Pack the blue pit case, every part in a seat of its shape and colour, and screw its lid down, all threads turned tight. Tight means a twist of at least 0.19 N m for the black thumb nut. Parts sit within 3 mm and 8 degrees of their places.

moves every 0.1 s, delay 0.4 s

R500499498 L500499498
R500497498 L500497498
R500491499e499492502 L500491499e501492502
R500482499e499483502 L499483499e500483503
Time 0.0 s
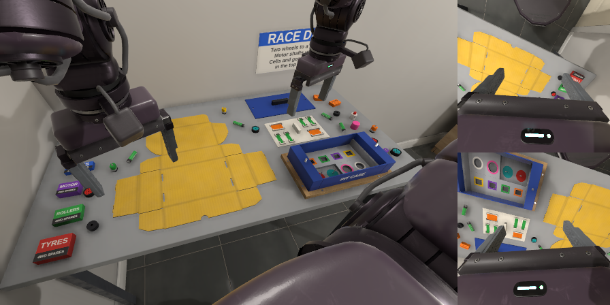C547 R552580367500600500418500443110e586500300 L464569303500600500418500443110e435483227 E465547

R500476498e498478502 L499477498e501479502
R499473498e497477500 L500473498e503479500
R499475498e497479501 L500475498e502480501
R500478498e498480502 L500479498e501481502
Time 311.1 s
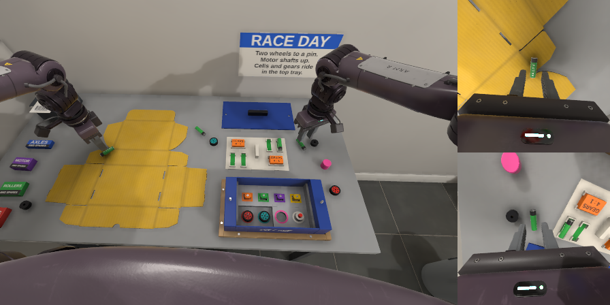C557 R567651362500600500408500461029e591553297 L392650355500600500432500573029e383549287 E507557

hold
hold
hold
hold
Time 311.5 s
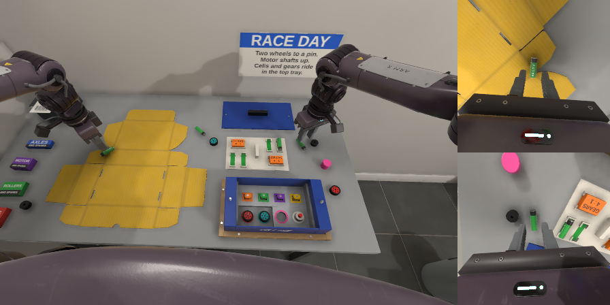C557 R567651362500600500408500461029e591553297 L392650355500600500432500573029e383549287 E507557

hold
hold
hold
hold
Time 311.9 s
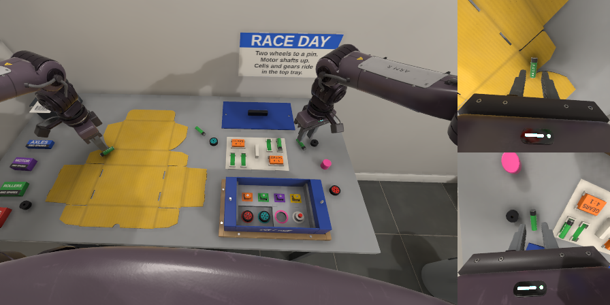C557 R567651362500600500408500461029e591553297 L392650355500600500432500573029e383549287 E507557

hold
hold
hold
hold
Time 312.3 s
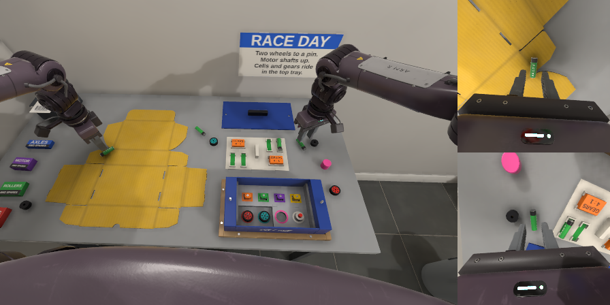C557 R567651362500600500408500461029e591553297 L392650355500600500432500573029e383549287 E507557

hold
hold
hold
hold
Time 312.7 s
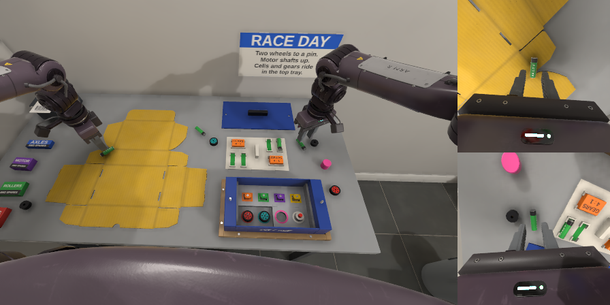C557 R567651362500600500408500461029e591553297 L392650355500600500432500573029e383549287 E507557

hold
hold
hold
R501504499 L501504499
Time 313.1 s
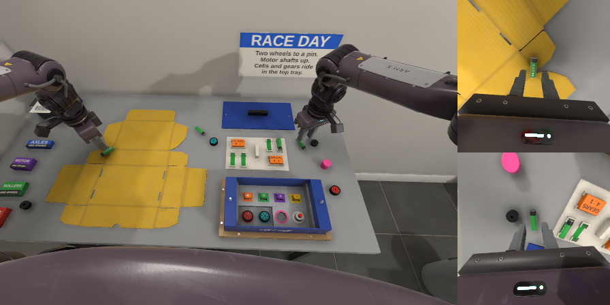C557 R567651362500600500408500461029e591553297 L392650355500600500432500573029e383549287 E507557

R501510499 L501511498
R501518499500501500500 L501518498
R501521499 L501521499
R501518499 L501517500
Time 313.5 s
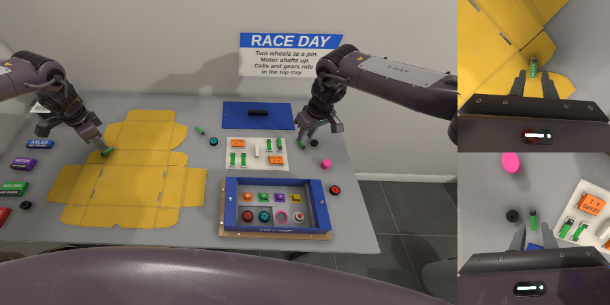C557 R567651362500600500408500461029e591554298 L392650355500600500432500573029e383549287 E507557

R502511499 L501510499
R501504498 L501504498
R500500498
hold
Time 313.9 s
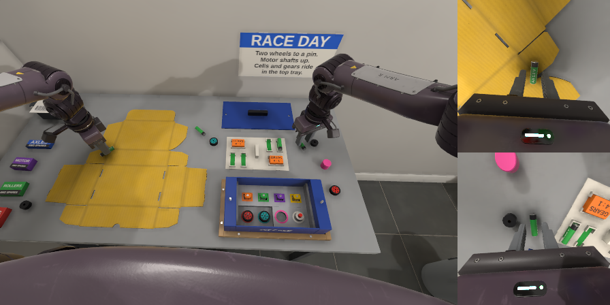C557 R567659363500600500407500462029e589559298 L392659355500600500432500573029e384552290 E507557

R501500499500501500471 L500498499500500500471
hold
L501499499
hold
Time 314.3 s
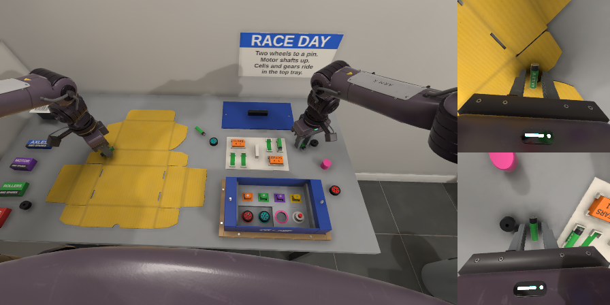C557 R567661362500600500407500462029e588559298 L392660354500600500432500573029e384553290 E507557

hold
R501499498
hold
hold
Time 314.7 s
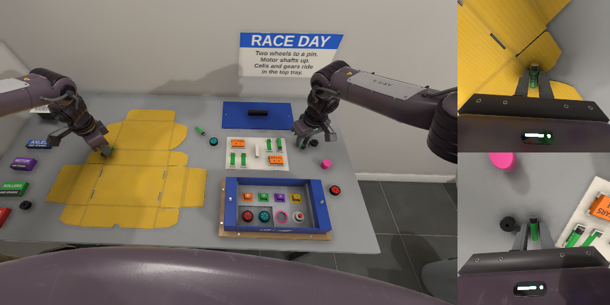C557 R567661363501600500407500463013e588559298 L392660354500600500432500573013e385553290 E507557

hold
hold
hold
hold
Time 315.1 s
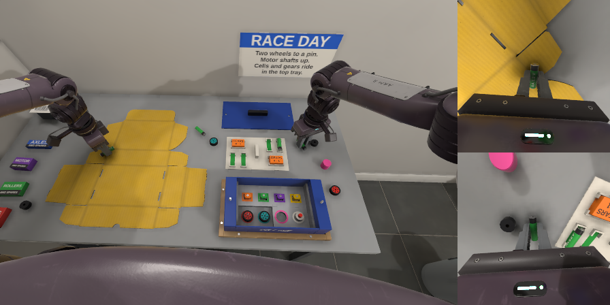C557 R567661363501600500407500463013e588559298 L392660355500600500432500573013e385553290 E507557

hold
hold
hold
hold
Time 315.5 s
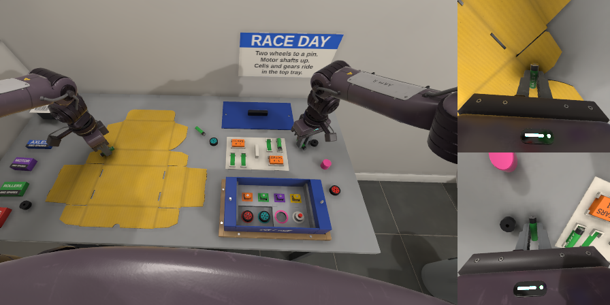C557 R567661363501600500407500463013e588559298 L392660355500600500432500573013e385553290 E507557

hold
hold
hold
hold
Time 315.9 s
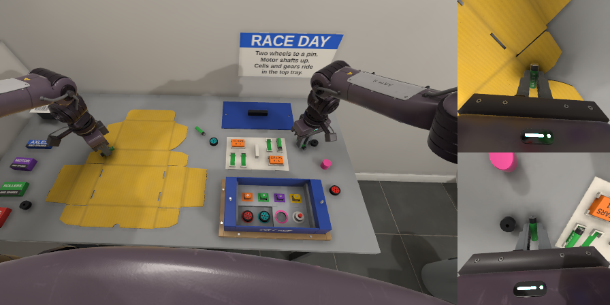C557 R567661363501600500407500463013e588559298 L392660355500600500432500573013e384553290 E507557

hold
hold
hold
hold
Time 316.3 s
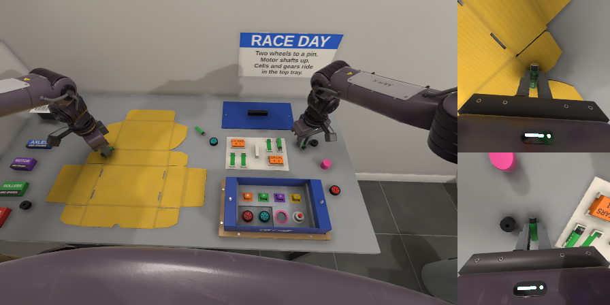C557 R567661363501600500407500463013e588559298 L392660355500600500432500573013e384553290 E507557

hold
hold
hold
hold
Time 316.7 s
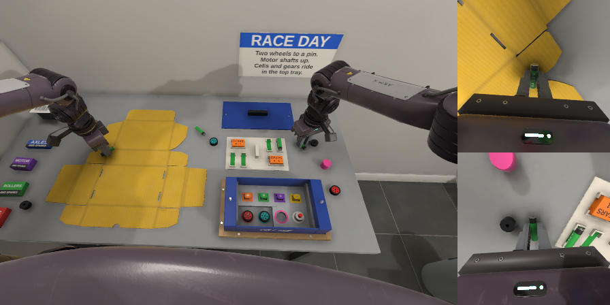C557 R567661363501600500407500463013e588559298 L392660355500600500432500573013e384553290 E507557

hold
hold
hold
hold
